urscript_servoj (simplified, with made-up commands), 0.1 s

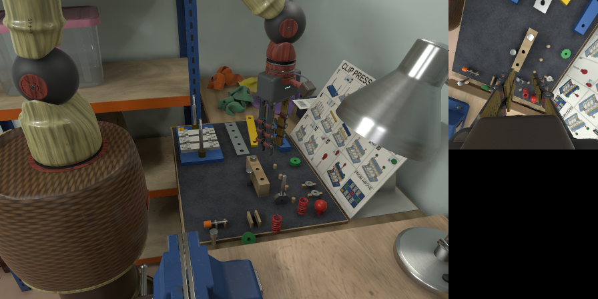R joints 8 6 30 101 1 44 -128, 532 -64 129, 0 1 -100, 86 51 0, 36. Torso joints 249. Camera 309 -720 551, 13 83 -55, 99 -15 0
servoj([0.1325, 0.1058, 0.5187, 1.7571, 0.0096, 0.7609, -2.2417])
rq_move(185)
set_torso([0.249])

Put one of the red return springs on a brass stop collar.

servoj([0.2097, 0.1939, 0.5042, 1.6640, -0.0037, 0.7721, -2.3875])
